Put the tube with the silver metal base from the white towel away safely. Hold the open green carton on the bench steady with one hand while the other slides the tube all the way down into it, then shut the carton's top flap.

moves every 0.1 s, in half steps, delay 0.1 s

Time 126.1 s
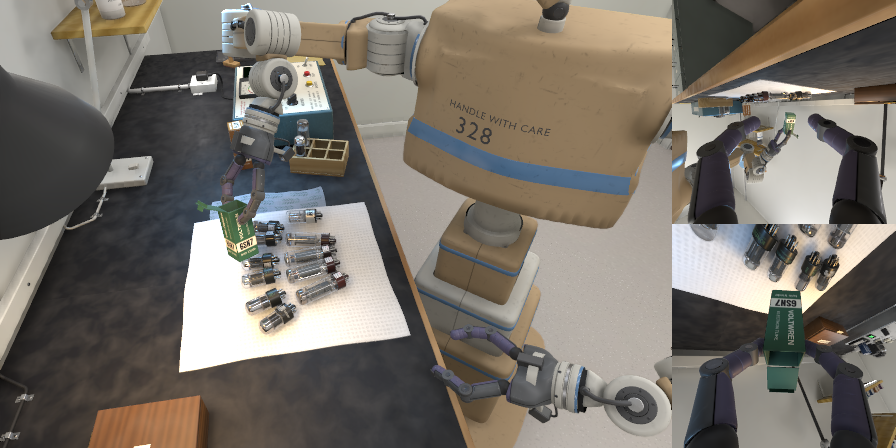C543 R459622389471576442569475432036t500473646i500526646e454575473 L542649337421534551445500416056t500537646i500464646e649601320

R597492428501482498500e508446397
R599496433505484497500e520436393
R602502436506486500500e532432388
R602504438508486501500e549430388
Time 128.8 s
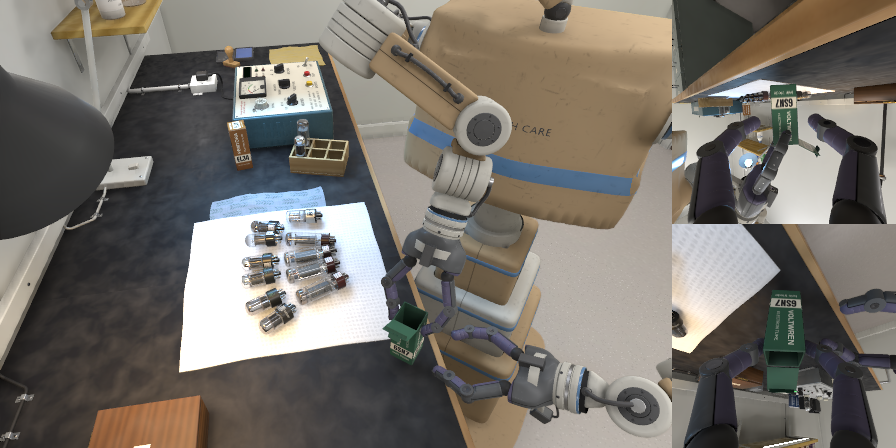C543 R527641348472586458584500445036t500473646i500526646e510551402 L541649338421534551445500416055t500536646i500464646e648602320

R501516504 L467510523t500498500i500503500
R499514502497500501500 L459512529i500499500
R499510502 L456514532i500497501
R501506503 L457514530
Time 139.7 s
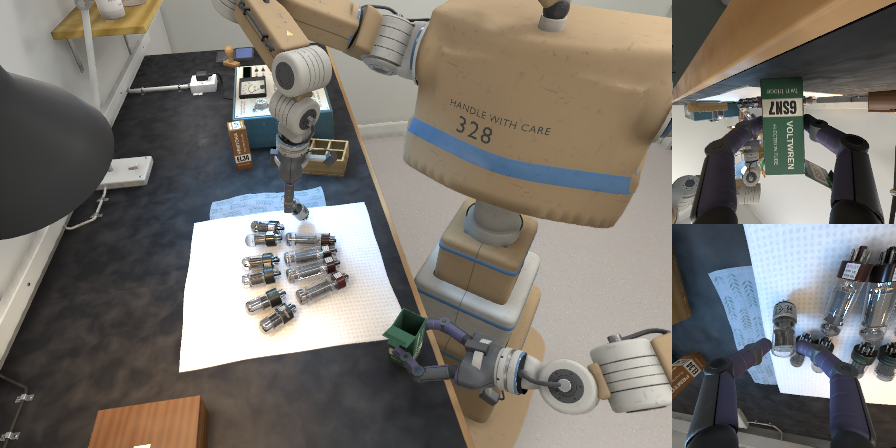C543 R473646430485597517500517401027t500478646i500522646e461549457 L527655347421534552445500416036t500526646i500473646e635607323

hold
hold
hold
R502486501t500503499i500496499
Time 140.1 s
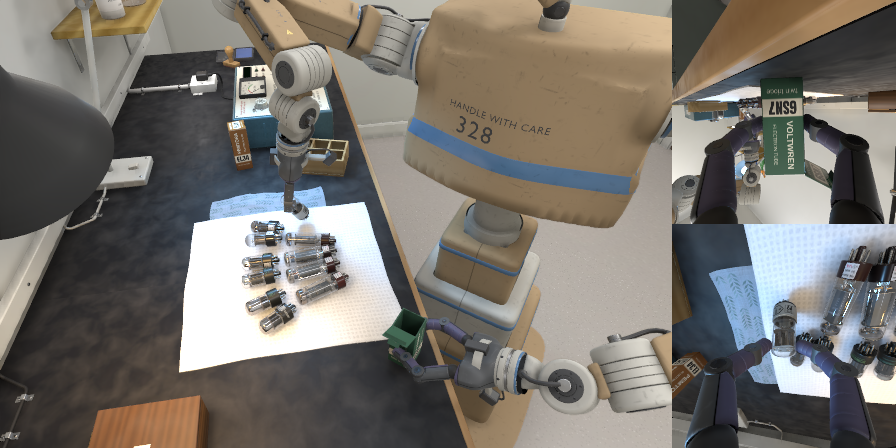C543 R473646430485597517500517401027t500478646i500522646e461549457 L527655347421534552445500416036t500526646i500473646e635607323

R502470501t500506498i500491497
R506452496498496499500t500509497i500487496
R509436490496492501500i500487496
R517420478493484502500e528450517
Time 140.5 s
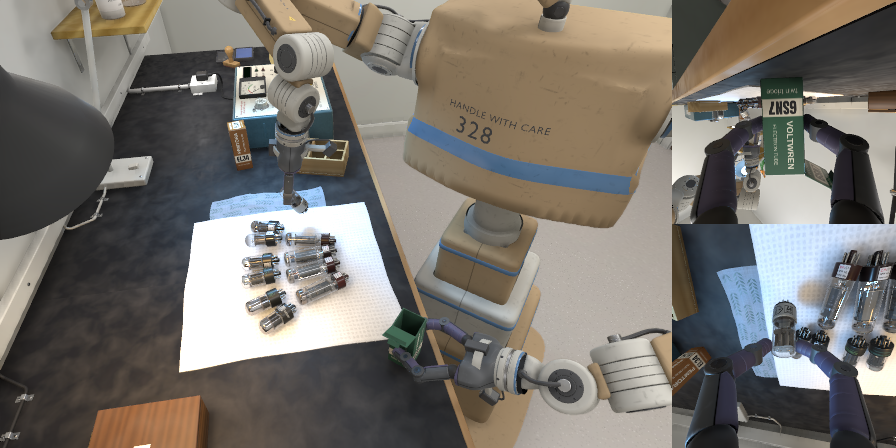C543 R474637429485598515503515401025t500479646i500520646e463545460 L527655347422534552445500416036t500526646i500473646e635607323

R523408468491476501500e534444517
R529410461489472501500e536448514
R532414454487472502500
R536430447487472502500
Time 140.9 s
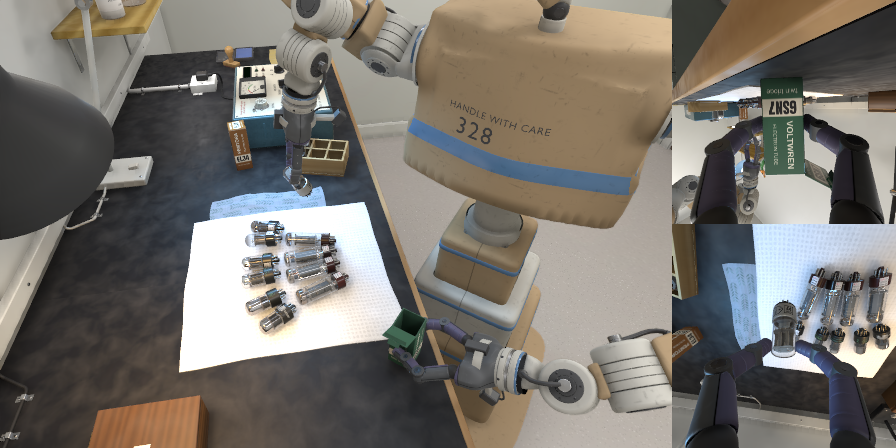C543 R479619420482598504521508403025t500479646i500520646e470533464 L527655347422534552445500416036t500526646i500473646e635607323

R541448438487470502500
R547468427487470502500
R551482420485470501500
R554490417485470501500e526486445
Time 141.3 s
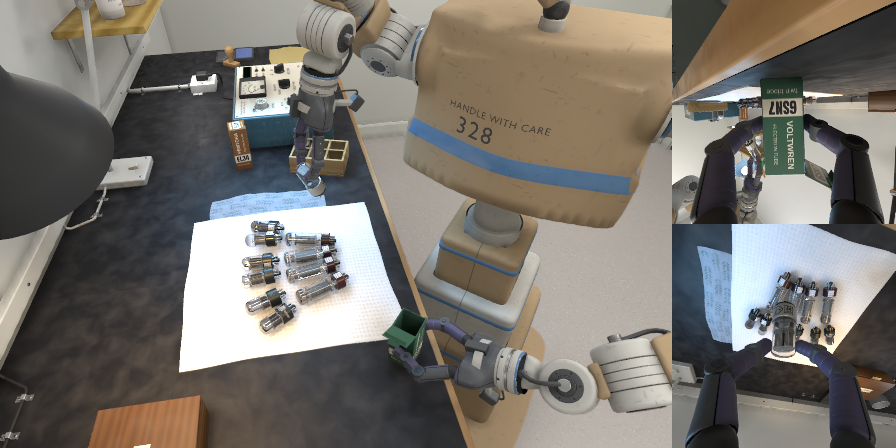C543 R488611405481598490542499409025t500479646i500520646e476528457 L527655347421534552445500416036t500526646i500473646e635607323

R557494415485470501500e527488442
R558498411485470501500e527496437
R556500411485470501500e526502439
R556500411485470501500e525504441
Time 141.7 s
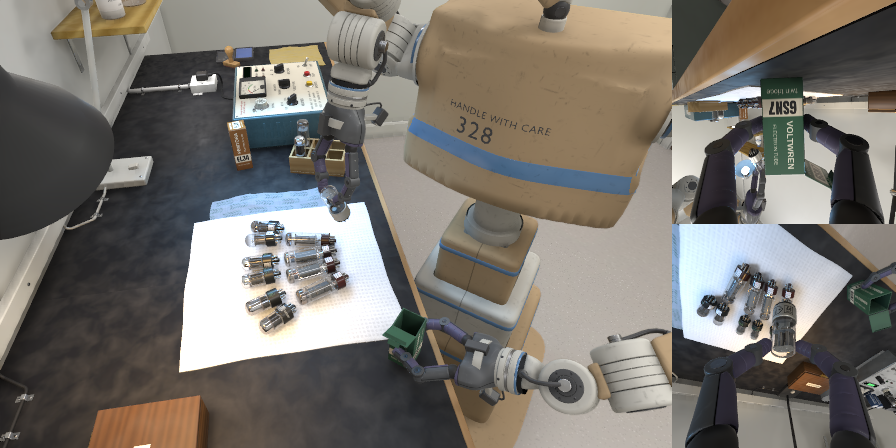C543 R500611386483596477561492421025t500479646i500520646e482526444 L527655347421534552445500416036t500526646i500473646e635607323

R555498413483470501500e525506443
R555498413483470501500e524510445
R554498410485470501500e526514445
R554498410485470501500e528516446
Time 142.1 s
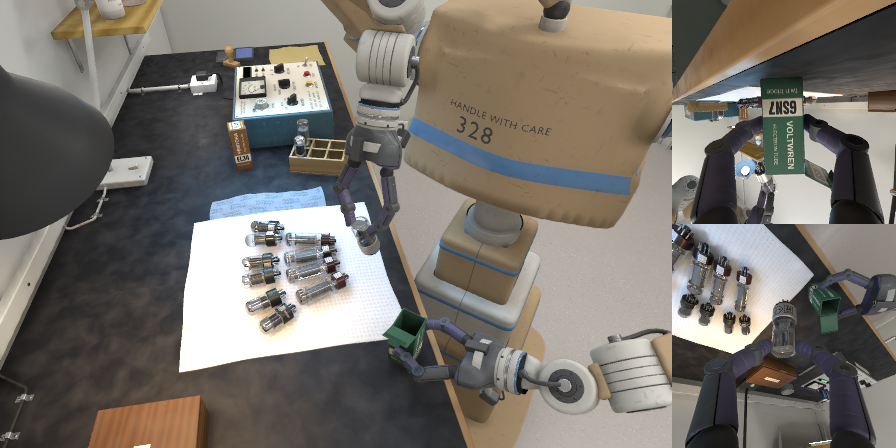C543 R512611366488593464576485437025t500479646i500520646e489528432 L527655347421534552445500416036t500526646i500473646e635607323

R554498412483470501500e527518450
R549502421485472501500
R538510434485476501500
R524524459487482500500
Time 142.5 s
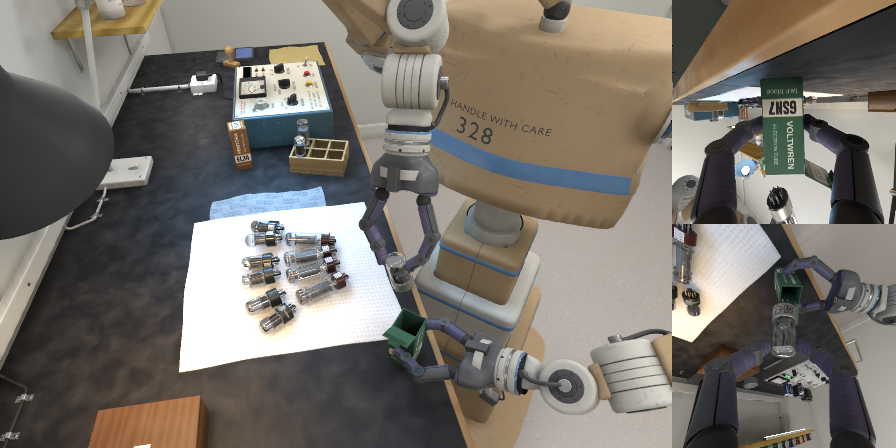C543 R522612349496589454588481455025t500479646i500520646e494531423 L528655346421534552445500416036t500526646i500473646e635607323

R507536483491486501500
R499534497494490500500
R499524502
R499514502
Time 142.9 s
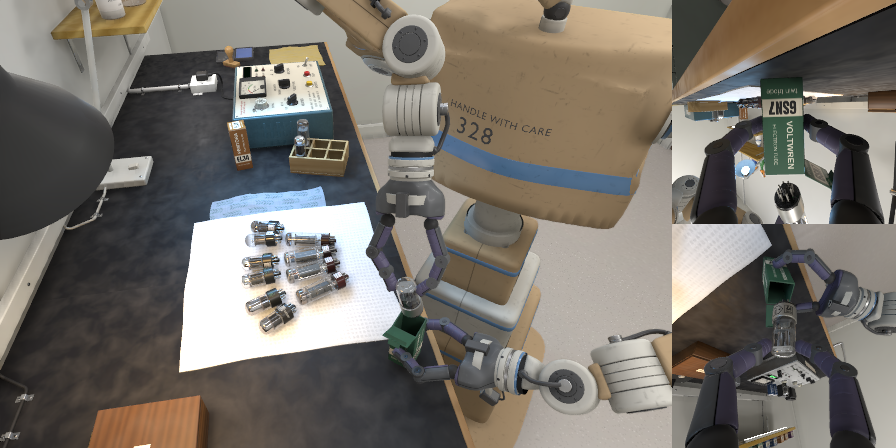C543 R523619347499587450591480463025t500479646i500520646e492536420 L527655347421534552445500416036t500526646i500473646e635607323

R499506502
R499502502
R499502504
hold
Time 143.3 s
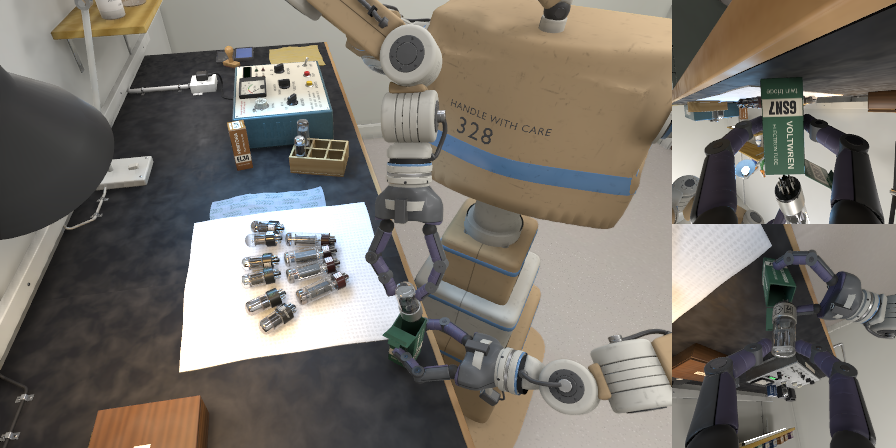C543 R523621347499587450591479463025t500479646i500520646e491537419 L528655346421534552445500416036t500526646i500473646e635607323

hold
R501498503
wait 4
R499498504
hold
hold
hold
